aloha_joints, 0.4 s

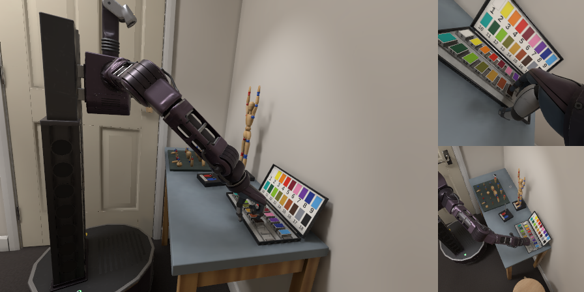R joints 52 89 -96 67 145 -14 -44, 360 -613 27, 3 -2 -100, 96 -29 4, 26, tips 12 13 104, 12 67 105, 5 37 62, -8 34 55, -18 33 50. Torso joints 593. Base. Camera -20 -993 345, 53 82 -22, 85 -51 12
[0.910, 1.556, -1.681, 1.169, 2.533, -0.243, -0.774, 0.32, 0.012, 0.013, 0.104, 0.012, 0.067, 0.105, 0.005, 0.037, 0.062, -0.008, 0.034, 0.055, -0.018, 0.033, 0.050, 0.593, 0.000, 0.000, 0.000]

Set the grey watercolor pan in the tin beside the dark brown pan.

[0.963, 1.671, -1.549, 1.466, 1.708, -0.349, -0.010, 0.31, 0.012, 0.013, 0.104, 0.013, 0.065, 0.105, 0.005, 0.037, 0.062, -0.008, 0.034, 0.055, -0.018, 0.033, 0.049, 0.592, 0.000, 0.000, 0.000]
